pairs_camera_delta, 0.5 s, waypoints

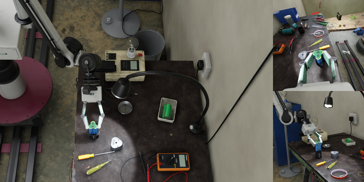R -171 137 1348, 3 100 6, -100 4 -9, 33. Base. Camera 1345, 7 -49 -87

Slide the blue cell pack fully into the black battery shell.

position x=-1 y=+6 z=+9 rotation rx=+0.1 ry=+0.0 rz=+0.0 grip=-11 | base forward=+0 left=+0 turn_left=+0.0
